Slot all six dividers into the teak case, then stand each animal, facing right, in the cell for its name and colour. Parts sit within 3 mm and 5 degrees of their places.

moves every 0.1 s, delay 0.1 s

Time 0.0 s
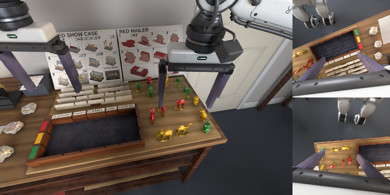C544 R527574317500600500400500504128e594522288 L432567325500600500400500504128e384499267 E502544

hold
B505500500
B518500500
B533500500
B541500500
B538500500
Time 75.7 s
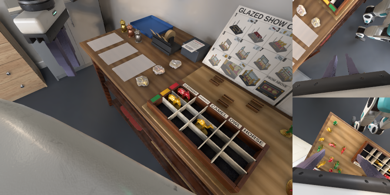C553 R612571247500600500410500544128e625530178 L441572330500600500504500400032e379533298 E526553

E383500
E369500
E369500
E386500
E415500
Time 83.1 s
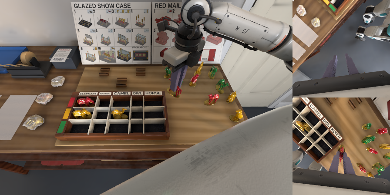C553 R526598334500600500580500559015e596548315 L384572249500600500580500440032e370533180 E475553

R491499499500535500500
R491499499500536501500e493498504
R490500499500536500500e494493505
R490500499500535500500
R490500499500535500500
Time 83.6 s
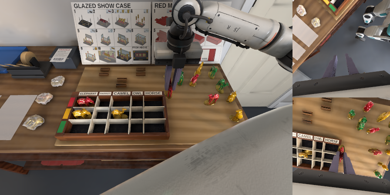C553 R520598334500600500600500496015e592548317 L384572248500600500580500440032e370533180 E475553

R491500499500535500500
R491500499500535500500
R491500499500535500500e494494504
R491500499500536500500e495492504
R490500499500536500500e493497504
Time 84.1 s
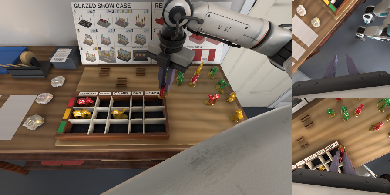C553 R515598333500600500576500435015e588548320 L384572249500600500580500440032e370533180 E475553

R490501498500535500500
R490501499500535500500
R490502499500533500500
R491504499500525500500
R492505499500515500500
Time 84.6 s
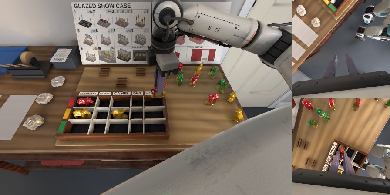C553 R510599333500600500522500402015e583548322 L384572248500600500580500440032e370533180 E475553

R493506499500511501500
R490506500501509501500e484527498
R491507500500508500500e475555491
R497515499499507499500e484545489
R501521499e501516493
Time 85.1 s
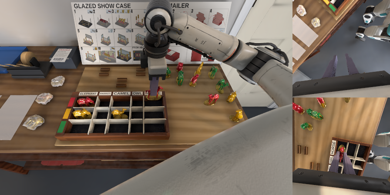C553 R505603332499600499503499400015e575560321 L384572248500600500580500440032e370533180 E475553

R501514500e506501498
hold
hold
R500500500
R500501500
R499507499
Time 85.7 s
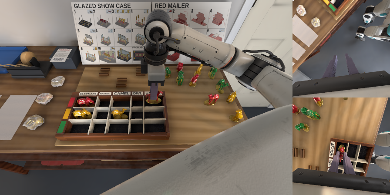C553 R506608332500600500501500400015e575565319 L384572248500600500580500440032e370533180 E475553

R499515498
R499519499
R500519500
R500515500
R500510500500500501510
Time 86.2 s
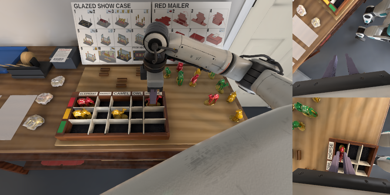C553 R505615332500600500501500400015e576567317 L384572248500600500580500440032e370533180 E475553

R500505500500500500509
hold
R500503500500500500500
hold
hold
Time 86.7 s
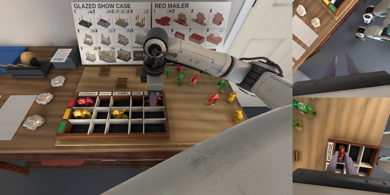C553 R505618332500600500501500400024e577568317 L384572248500600500580500440032e370533180 E475553

hold
hold
R500488500
R503476500500499500500
R515472501500495500500e514479505
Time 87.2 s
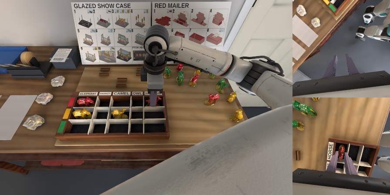C553 R505615332500600500501500400024e576568317 L384572248500600500580500440032e370533180 E475553

R529474503500489500522e530469502
R538484504500480500500e538474494
R540495504500471500500e539483487
R539500504500466500500
R539500504500465500500
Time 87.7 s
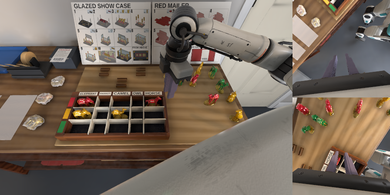C553 R523606334500600501537501407031e592556315 L384572248500600500580500440032e370533180 E475553

R539500504500466499500
R538500504500466499500
R538500504500466500500
R538500504500465500500
R539500504500465499500
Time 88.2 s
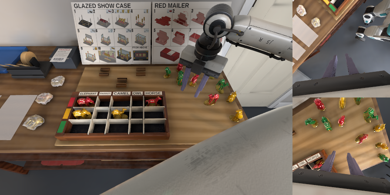C553 R544606336499600500586501448046e610548304 L384572248500600500580500440032e370533180 E475553

R538500504500466499500
R538500504500466500500
R539500504500465500500
R539500504500465500500
R538500504500466500500
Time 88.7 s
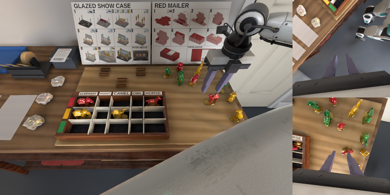C553 R565606338500600500599500511046e622537290 L384572248500600500580500440032e370533180 E475553

R538500504500466500500
R538501504500466499500
R540501504501469499500
R539502504500473500500
R531505503500483500500
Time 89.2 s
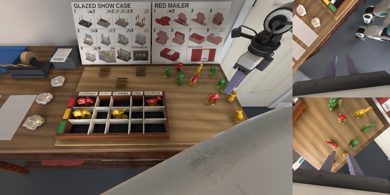C553 R587606340500600500575500566046e627526279 L384572248500600500580500440032e370533180 E475553

R520507502500493500500
R510505501
R503502501
hold
hold
R498512499
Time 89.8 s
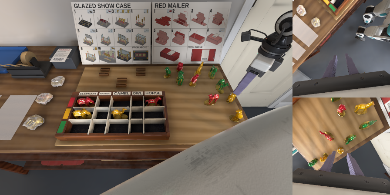C553 R594608341500600500568500574046e628523275 L384572248500600500580500440032e370533180 E475553

R497524499500501500500
R498525500
R500519500500500499460
R500510500500500499460
R500503500501500500460
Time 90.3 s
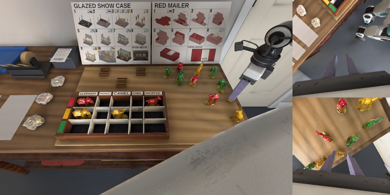C553 R594618340500600499568500573046e627525278 L384572248500600500580500440032e370533180 E475553

R500500500501500500460
R501500499500500500474
hold
R500498500
R500488500
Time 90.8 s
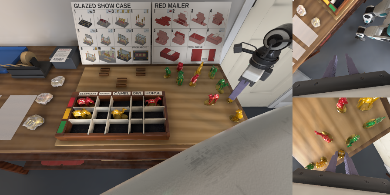C553 R594619340500600500568500573025e627525278 L384572248500600500580500440032e370533180 E475553

R499474500e502498494
R497459500e503497491
R493450499500498500500
R478462495499487500500
R465480492499474500500
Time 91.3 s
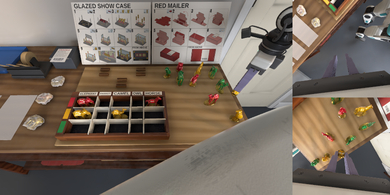C553 R592602340500600501567499574025e628524275 L384572249500600500580500440032e370533180 E475553

R462493492500467500500
R467499493500465500500
R470500494500465500500
R471501493499465500500
R471500493499465501500
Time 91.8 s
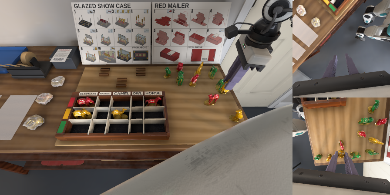C553 R574597336501600501515499599025e626529282 L384572248500600500580500440032e370533180 E475553

R471500494500465501500
R471500494500465500500
R471500494500464500500
R471500494500464500500
R470500494500465500500
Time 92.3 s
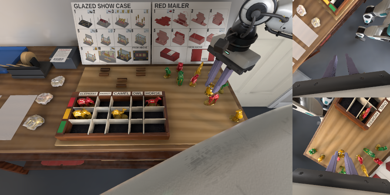C553 R558597333500600500449500586025e621537292 L384572248500600500580500440032e370533180 E475553

R470500493500465500500e483513521
R471500493500465500500
R471500494500465500500
R471501494499465500500
R471500494500464500500
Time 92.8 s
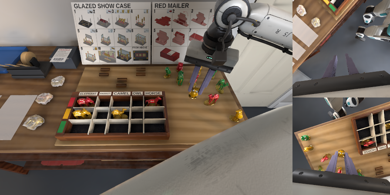C553 R542597329500600500406500535025e611545303 L384572248500600500580500440032e370533180 E475553

R471500493500464501500
R471500493500465501500e476505517
R471500494500465500500e475498518
R471499494500465500500e477492517
R471499494500465501500e476495515
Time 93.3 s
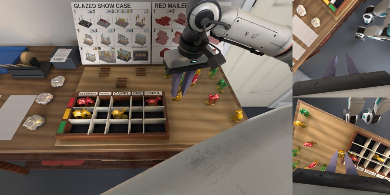C553 R526597326500600500405500468025e597549314 L384572248500600500580500440032e370533180 E475553

R470500493500464501500e474494515
R471500493500464500500e474493514
R471500494500465500500e472493513
R470500494500465501500e474492511
R470500493500465501500e472492510
